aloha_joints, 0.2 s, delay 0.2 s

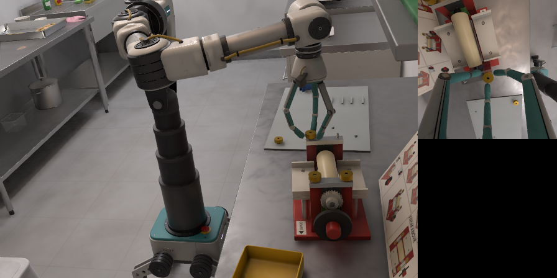R joints 94 66 -86 82 -90 97 57, 543 -414 176, 0 0 -100, -76 65 0, 35, tips 0 -24 200, 21 12 199, -20 12 199. Torso joints 386. Base. Camera 590 -1459 727, -26 85 -46, 97 22 -13
[1.643, 1.153, -1.494, 1.440, -1.570, 1.694, 0.998, 0.20, 0.000, -0.024, 0.200, 0.021, 0.012, 0.199, -0.020, 0.012, 0.199, 0.386, 0.000, 0.000, 0.000]

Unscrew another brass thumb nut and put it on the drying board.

[1.656, 1.155, -1.514, 1.442, -1.566, 1.688, 1.741, 0.14, 0.000, -0.018, 0.200, 0.017, 0.009, 0.199, -0.016, 0.009, 0.199, 0.387, 0.000, 0.000, 0.000]
